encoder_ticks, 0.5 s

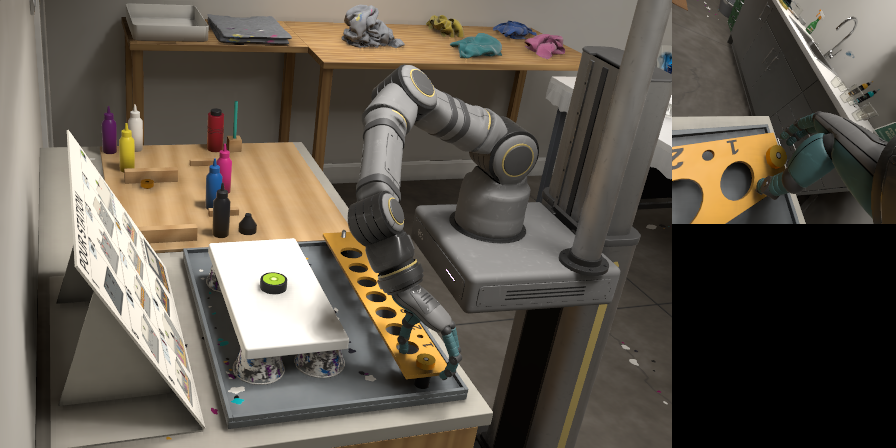R joints -5 60 61 80 -15 55 -75, 341 401 61, 0 0 -100, -61 79 0, 61, tips 13 3 104, 18 76 105, 4 76 106. Torso joints 555. Base. Camera 776 1263 741, -27 -85 -45, -96 26 10
1993,2734,2742,2958,1874,2676,1195,61,13,3,104,18,76,105,4,76,106,555,0,0,2048

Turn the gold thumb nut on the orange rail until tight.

1993,2733,2742,2959,1874,2676,1196,42,13,12,104,18,66,105,4,66,106,555,0,0,2048
